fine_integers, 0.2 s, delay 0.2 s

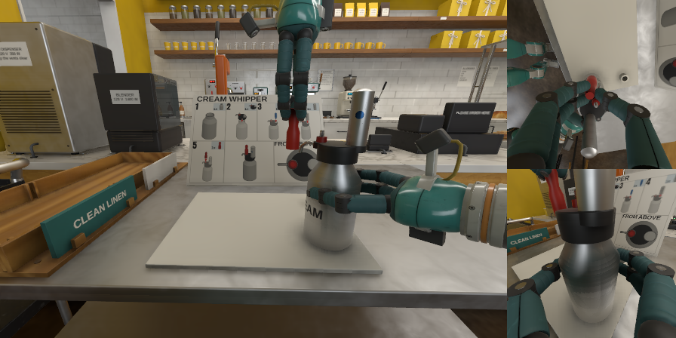R 522 47 103, 46 87 -15, 88 -47 0, 72, tips 0 -47 145, 12 41 146, -12 42 146. L 508 118 222, 1 0 -100, 99 11 1, 5, tips 0 13 145, 12 -10 146, -12 -10 146. Base. Head 25 17. Camera 192 40 225, 87 40 -29, 42 -91 0
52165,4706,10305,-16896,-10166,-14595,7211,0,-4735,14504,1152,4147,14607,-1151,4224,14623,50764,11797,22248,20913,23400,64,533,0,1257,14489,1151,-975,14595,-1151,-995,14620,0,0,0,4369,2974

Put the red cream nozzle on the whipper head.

52169,4679,10314,-16896,-10167,-14593,5733,0,-550,13434,1152,872,13873,-1151,1034,13940,52437,8165,26982,17017,26381,43,0,0,350,14095,1152,-271,14288,-1151,-78,14243,-16,5,0,4350,2968
